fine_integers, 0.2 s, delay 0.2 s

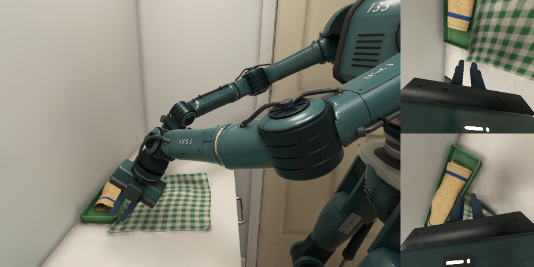R 654 -118 829, 55 -1 -84, -60 -70 -38, 18. L 647 153 833, 55 1 -84, -84 0 -55, 16. Base. Camera 397 663 1208, 11 -94 -32, -99 -12 0
65404,-11751,82935,-26049,10963,-7819,1799,64655,15330,83310,-18929,18910,-5555,1611,0,0,0

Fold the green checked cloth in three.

65383,-11674,82945,-26069,10955,-7809,3445,64684,15212,83292,-18927,18921,-5554,3380,3,-1,0
